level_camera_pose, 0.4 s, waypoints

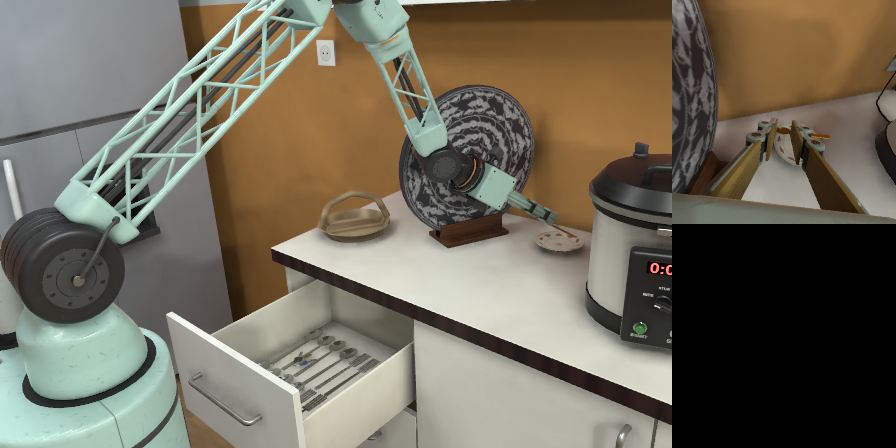R 462 567 1352, 79 56 26, 32 0 -95, 27. Camera 935, -3 38 93, 100 8 0
R615642588579556526532500405027

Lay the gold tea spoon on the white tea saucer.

R616643589579555528533500406022
